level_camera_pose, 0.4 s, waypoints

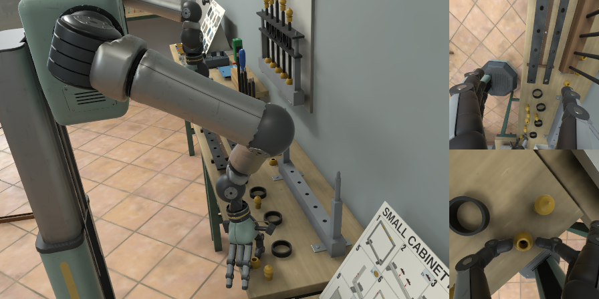R 13 832 875, 20 97 -16, -46 -5 -89, 34, tips 0 -27 129, 23 103 129, 0 25 131, -23 103 129. L -139 588 1455, 0 100 0, 98 0 21, 126, tips 0 76 145, 23 -74 147, 0 -74 147, -23 -74 147. Base. Camera 1618, -4 48 88, 100 8 0
R503708469520597484454495411034t500500500i500500500m500500500r500500500 L465647614500600500598500521126t500500500i500500500m500500500r500500500 B500500500

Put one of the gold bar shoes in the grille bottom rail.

R503710469520597484454495411025t500503500m500496500
